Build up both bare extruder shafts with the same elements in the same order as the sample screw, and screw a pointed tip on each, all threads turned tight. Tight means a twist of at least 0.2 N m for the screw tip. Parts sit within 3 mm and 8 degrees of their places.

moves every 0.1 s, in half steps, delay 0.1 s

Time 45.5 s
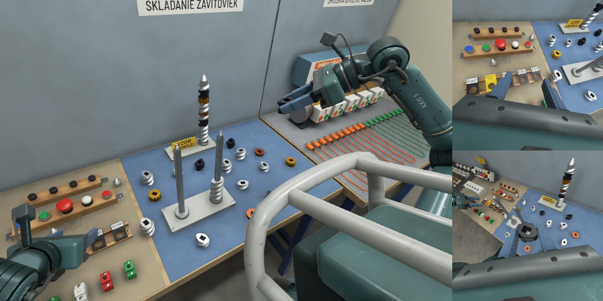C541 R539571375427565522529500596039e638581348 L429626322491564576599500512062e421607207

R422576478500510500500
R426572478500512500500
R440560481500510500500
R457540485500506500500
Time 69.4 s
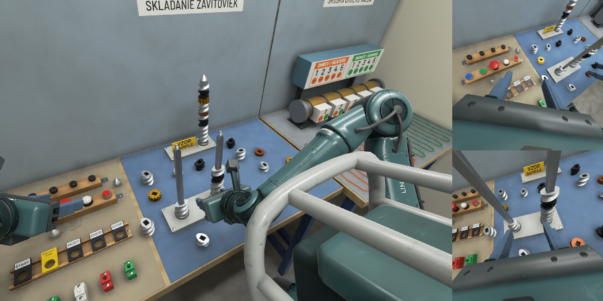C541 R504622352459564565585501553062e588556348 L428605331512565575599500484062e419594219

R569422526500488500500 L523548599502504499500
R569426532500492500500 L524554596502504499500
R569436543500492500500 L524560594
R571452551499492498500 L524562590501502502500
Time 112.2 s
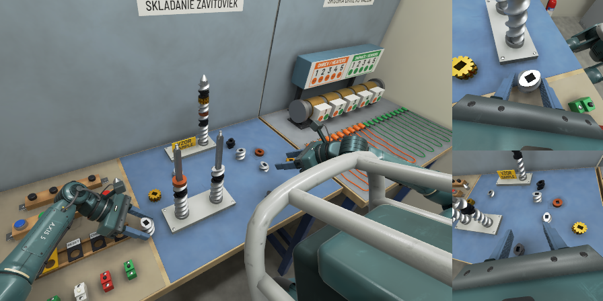C541 R557627391441564549564500577062e657609336 L459658346576564506508500400042e420616268

L500500500500500500460
L500500500500500500490
L500500500500500500490
L500500500500500500490
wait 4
L500476500500498500500
L503452501500494500500e494472492
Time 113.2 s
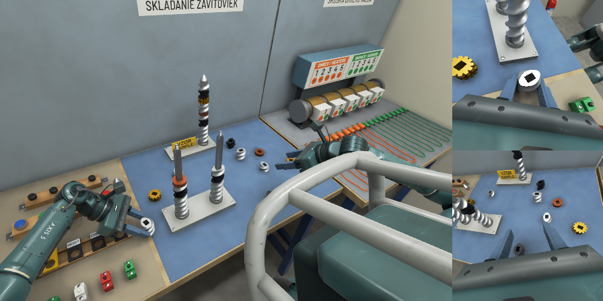C541 R557627391441564549564500577062e657609336 L459658346576564506508500400038e420617268

L512428502500486500500
L518420501500476500500
L520422502500468500500
L522436502500464500500
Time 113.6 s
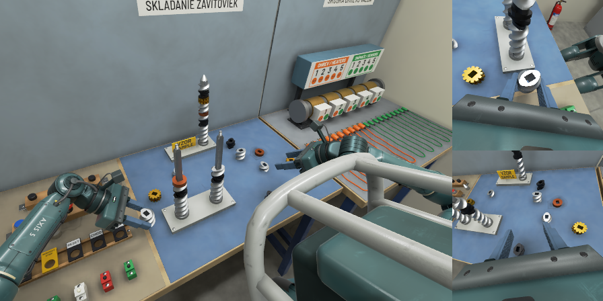C541 R557627391441564549564500577062e657609336 L461643346575564516521500402038e418608261

L525444503500462500500
L523448503500464500500
L520446502500464500500
L520444502500462500500
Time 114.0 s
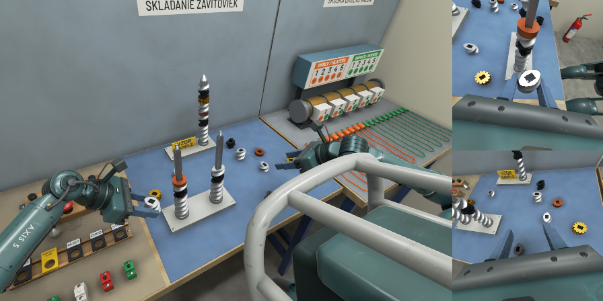C541 R557627391441564549564500577062e657609336 L467631347568564536547500412038e416603252

L519444503500462500500e501460471
L519442503500462500500
L518442501500462500500
L517444499500462500500
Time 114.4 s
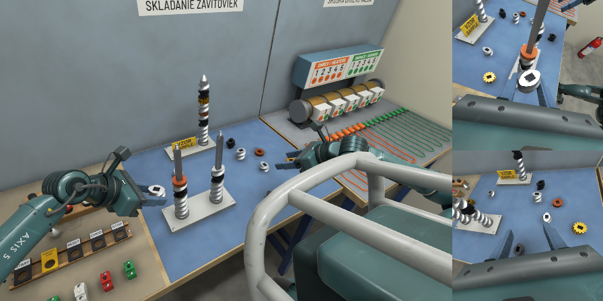C541 R557627391441564549564500577062e657609336 L470620347557564551567500426038e416596248

L515442500500462500500
L516444502500462500500
L516444502500462500500
L515446500500462500500
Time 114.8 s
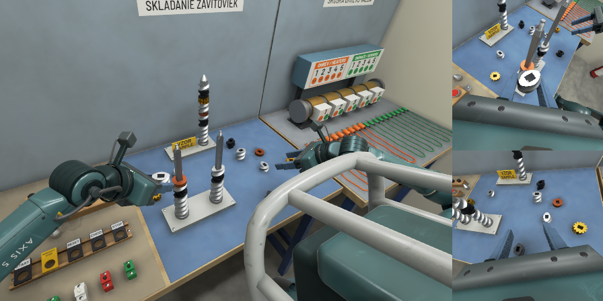C541 R557627391441564549564500577062e657609336 L474608347541564565585500447038e418587245

L514446498500462500500e528438499
L514448498500464500500
L513458499500470500500
L508470499500478500500
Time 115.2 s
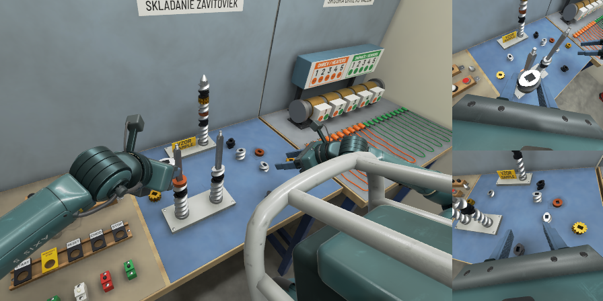C541 R557627391441564549564500577062e657609336 L478595347520564574597500474038e425573246

hold
L500494500500496500500
hold
hold
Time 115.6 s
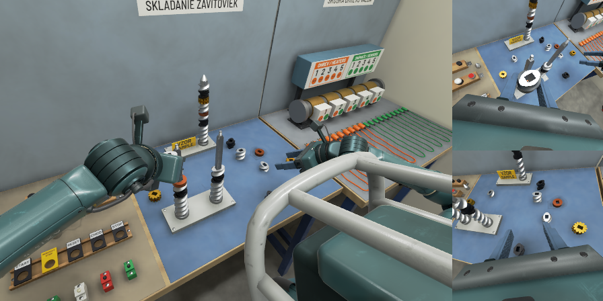C541 R557627391441564549564500577062e657609336 L479593347514564575598500481038e426571246

L503478512
L506456526500502500500
L509452537
L508460546
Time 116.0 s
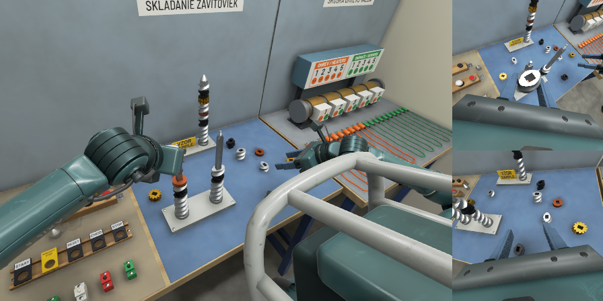C541 R557627391441564549564500577062e657609336 L479587350515565575598500481038e429568251

L508480546
L509498542
L506516526
L501524508
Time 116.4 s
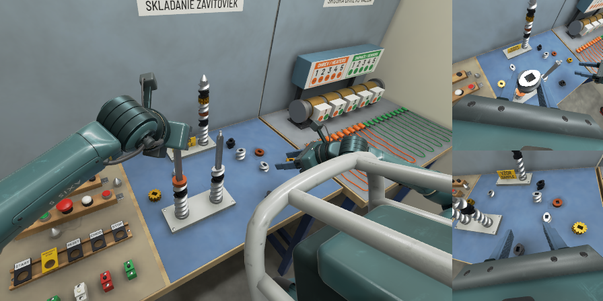C541 R557627391441564549564500577062e657609336 L481584360515565575598500480038e432566258

L500526500
L499528498e496504495
L500530500e497502497
L500534500e495506498
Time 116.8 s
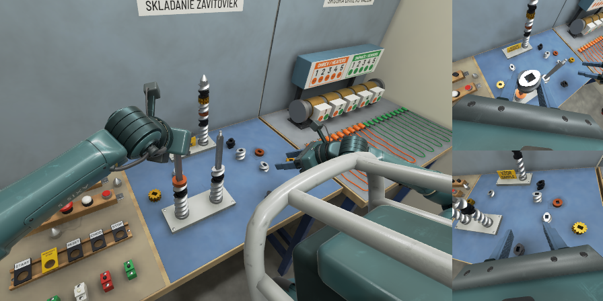C541 R557627391441564549564500577062e657609336 L481589360515564575598500480038e431567258

L500558500e489516500
L499580498e486522503
L500590500e487522505
L500588500
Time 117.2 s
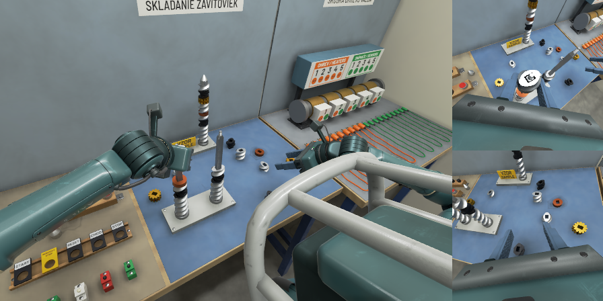C541 R557627391441564549564500577062e657609336 L481601360515564575598500480038e429570258

L499566498
L499540498
L502518499
L500506500
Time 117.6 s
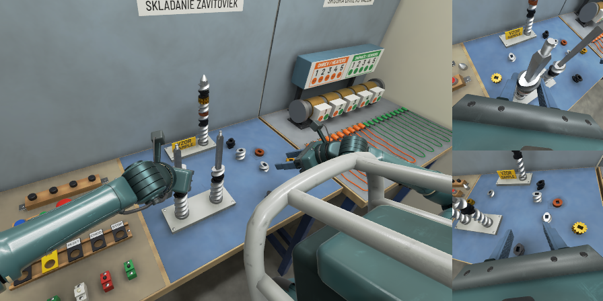C541 R557627391441564549564500577062e657609336 L481616360515564575598500480038e427574259

hold
hold
L500506500498500501524
hold
hold
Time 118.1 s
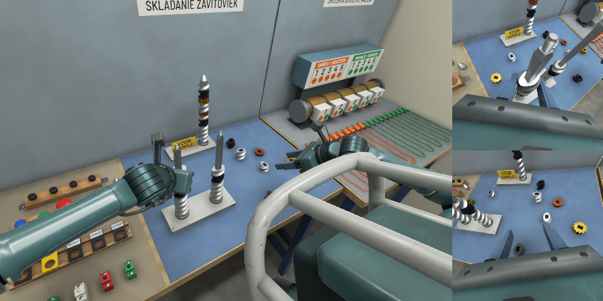C541 R557627391441564549564500577062e657609336 L481616360515564575598500480044e427574259

hold
hold
hold
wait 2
L495494478
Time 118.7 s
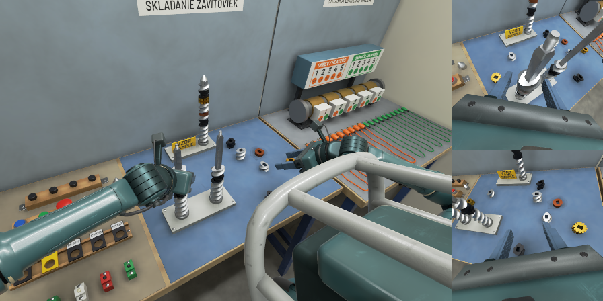C541 R557627391441564549564500577062e657609336 L481617360515564575598500480062e427574260

L486492456500502500500
L473496444500506500500
L461508447500510500500e472530432
L448528467499514498500
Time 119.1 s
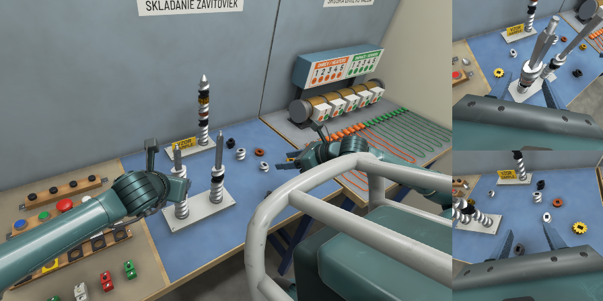C541 R557627391441564549564500577062e657609336 L478616353516564575598500479062e424577252

L439548495499518498500
L436564524499522498500
L444570543500524500500
L456570557500524500500
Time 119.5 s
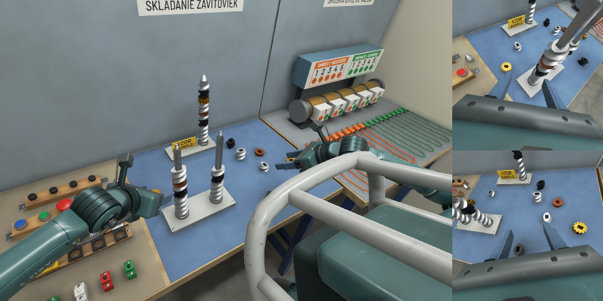C541 R557627391441564549564500577062e657609336 L464626352528564572594499465062e418590245

L467570568500524500500
L476570573501524502500
L481564569501522502500
L483552554501516502500
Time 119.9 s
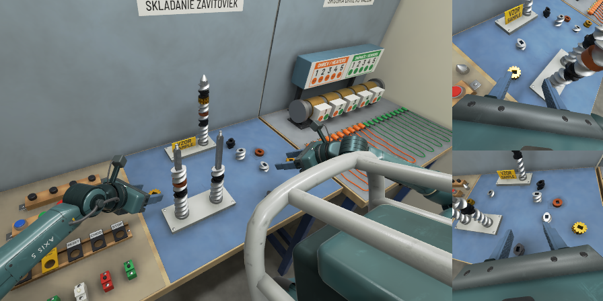C541 R557627391441564549564500577062e657609336 L457641366539564566586500449062e418601259

L483536537500512500500
L489516520
hold
L502498499503500501500
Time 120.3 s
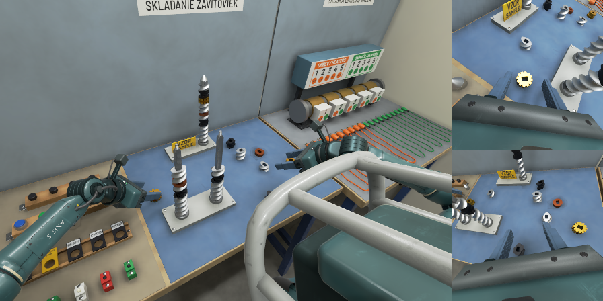C541 R557627391441564549564500577062e657609336 L454648373544565563582499443062e419606265

hold
L500500500
L499502503
L504512509
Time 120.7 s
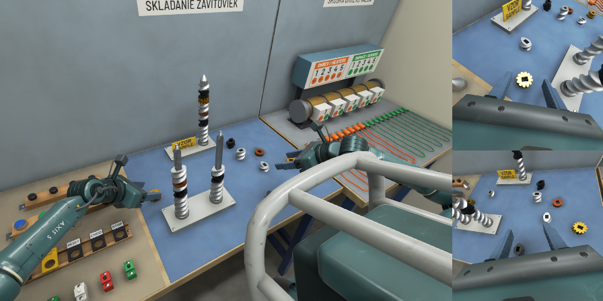C541 R557627391441564549564500577062e657609336 L455647373544564563582500443062e419606265

L509524516
L510536520498498501500
L509542518
L506538510
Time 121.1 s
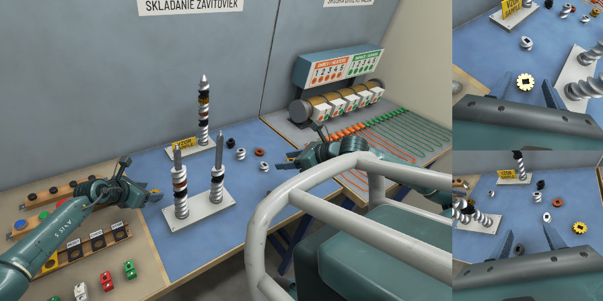C541 R557627391441564549564500577062e657609336 L456653377543565563583500444062e420608269

L503528503
L500514500
hold
hold
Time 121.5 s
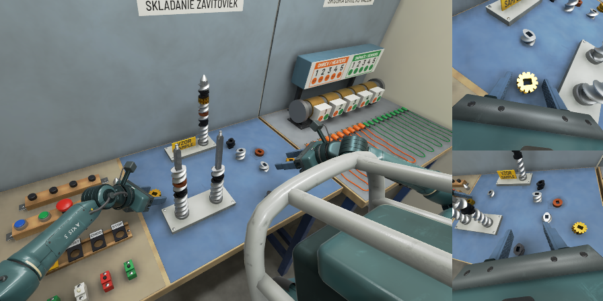C541 R557627391441564549564500577062e657609336 L457658378543564563583500444062e421610270

L500500500500500500460
L500500500500500500460
L500500500500500500460
L500500500500500500460
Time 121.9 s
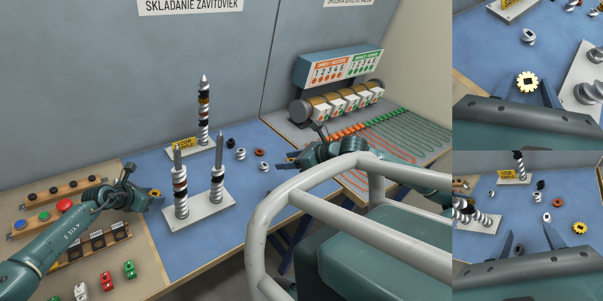C541 R557627391441564549564500577062e657609336 L457658377543564563583500444044e421610270

L500500500500500500461
hold
hold
hold
L499474498e500478494
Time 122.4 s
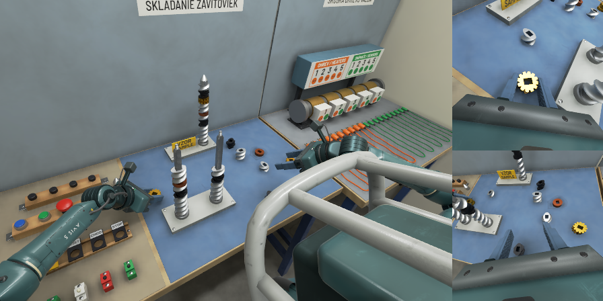C541 R557627391441564549564500577062e657609336 L457658377543564563583500444038e421610270

L501446493500496500500
L502418480500488500500
L505406465500482500500
L505402450501476502500
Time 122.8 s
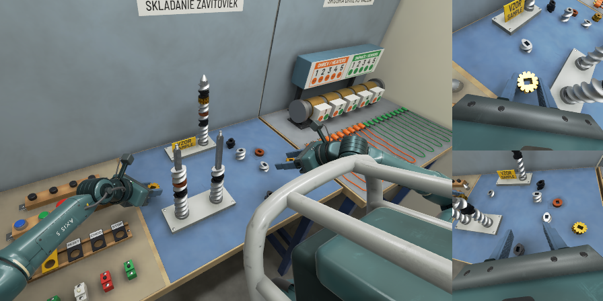C541 R557627391441564549564500577062e657609336 L457643373538564566587500451038e420599264

L508406440501470502500
L509406438500466500500
L512408441499464498500
L518404445500462500500
